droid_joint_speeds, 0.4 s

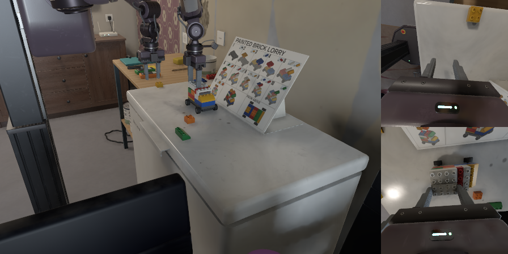R joints 96 5 -115 74 -68 13 -19, 522 -5 108, 0 0 -100, -2 -100 0, 62. L joints 99 45 -119 115 -67 -3 68, 403 186 96, -1 0 -100, 100 -1 -1, 43. Torso joints 813. Base. Camera 6 -997 475, 40 79 -46, 89 -45 0

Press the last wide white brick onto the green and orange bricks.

[-0.03, -0.01, -0.02, -0.04, 0.02, -0.01, -0.02, 0.53, 0.00, -0.01, 0.00, -0.01, 0.00, 0.01, -0.01, 0.61, 0.000, 0.000, 0.000, 0.000]
